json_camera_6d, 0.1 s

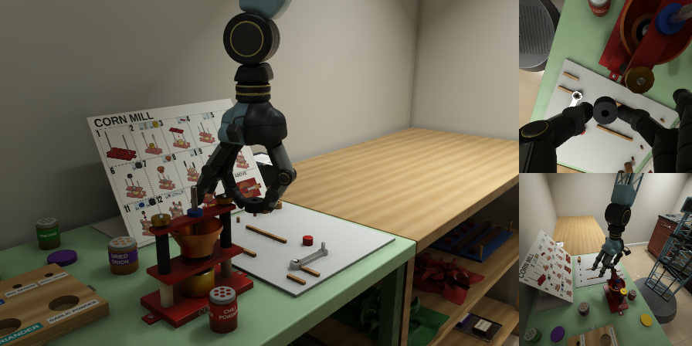R -9 45 852, 1 96 28, -93 -10 36, 30, tips 0 -28 175, 30 101 174, 0 25 178, -30 107 171. Camera 431, -1 -96 -28
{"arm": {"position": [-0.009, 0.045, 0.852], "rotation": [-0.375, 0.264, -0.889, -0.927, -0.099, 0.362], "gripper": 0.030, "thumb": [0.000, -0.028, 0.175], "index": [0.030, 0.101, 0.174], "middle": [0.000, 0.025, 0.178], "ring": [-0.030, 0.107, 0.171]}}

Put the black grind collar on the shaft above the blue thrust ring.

{"arm": {"position": [-0.029, 0.004, 0.823], "rotation": [-0.383, 0.262, -0.886, -0.924, -0.100, 0.369], "gripper": 0.015, "thumb": [0.000, -0.015, 0.171], "index": [0.030, 0.099, 0.175], "middle": [0.000, 0.003, 0.170], "ring": [-0.030, 0.100, 0.174]}}
